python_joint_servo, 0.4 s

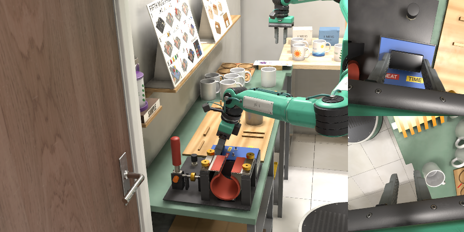R joints 144 63 -126 120 115 -91 -36, 454 -328 285, 0 -1 -100, 100 -8 0, 28. L joints 102 84 -107 116 77 -70 39, 520 474 94, 31 2 -95, 8 -100 0, 55. Torso joints 566. Base. Camera 69 1851 849, 38 -84 -39, -92 -38 -7
right.servo_j([2.507, 1.093, -2.197, 2.086, 2.015, -1.592, -0.620])
right.gripper.move(0.028)
left.servo_j([1.772, 1.467, -1.875, 2.025, 1.349, -1.217, 0.686])
left.gripper.move(0.055)
torso.move(0.566)
base.move(0.000, 0.000, 0.000)

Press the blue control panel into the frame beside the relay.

left.servo_j([1.761, 1.467, -1.879, 2.025, 1.340, -1.205, 0.689])
left.gripper.move(0.045)
